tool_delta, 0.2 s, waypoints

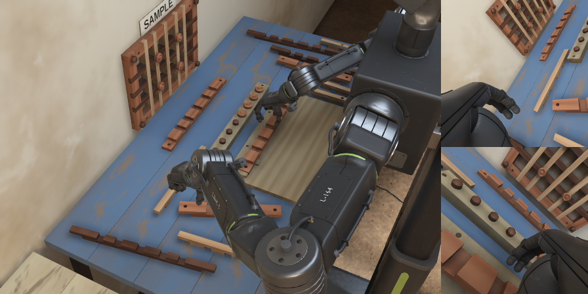R 162 1041 1162, 0 100 -2, -90 1 45, 39, tips 13 9 105, 20 61 106, 5 61 106, -9 36 47, -18 35 43. L -57 870 724, 0 100 0, 62 0 -79, 50, tips 13 -8 105, 20 -70 105, 5 -71 105, -8 -34 56, -18 -33 50. Base. Camera 1102, 1 71 71, 100 -1 0

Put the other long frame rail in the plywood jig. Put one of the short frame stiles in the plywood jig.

R505553479501501500509t500499500i500508500m500508500r500498505l500499504 L556493550500500530480t501489499i500504500m500504499r500500500l500499499 B500501500
